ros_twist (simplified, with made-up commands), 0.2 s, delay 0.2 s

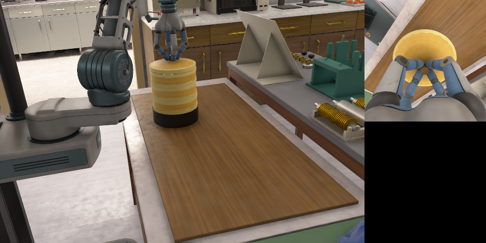R 477 321 983, 0 0 -100, 100 -1 0, 18, tips 0 -19 156, 17 0 157, 0 18 157, -19 0 157. Base. Camera 215 -960 1306, 20 89 -42, 97 -24 -5

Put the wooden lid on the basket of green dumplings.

twist: {linear: {x: 0.000, y: 0.001, z: -0.005}, angular: {x: 0.00, y: 0.00, z: 0.00}}
gripper: {position: 0.017}
thumb: {thumb_x: 0.000, thumb_y: -0.065, thumb_z: 0.027}
index: {index_x: 0.107, index_y: -0.005, index_z: 0.060}
middle: {middle_x: 0.000, middle_y: 0.110, middle_z: 0.059}
ring: {ring_x: -0.105, ring_y: -0.005, ring_z: 0.053}
cmd_vel: {linear: {x: 0.000, y: 0.000}, angular: {z: 0.00}}
